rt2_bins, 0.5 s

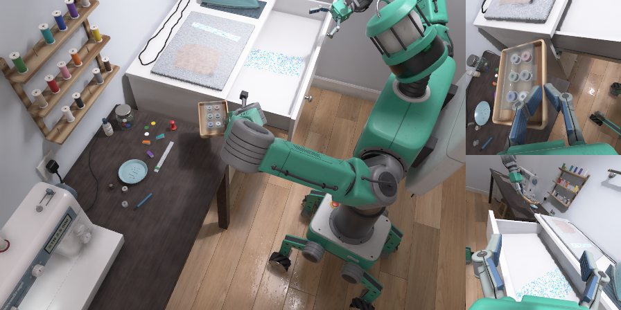R 470 -437 999, 46 87 -19, 88 -41 25, 116. L 550 141 920, 58 -30 -76, -67 -71 -23, 6. Base. Camera 69 910 2014, 30 -49 -82, -86 -52 0

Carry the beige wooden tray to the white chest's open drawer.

0 128 127 127 128 128 128 0 128 127 128 129 128 128 255 95 62 71
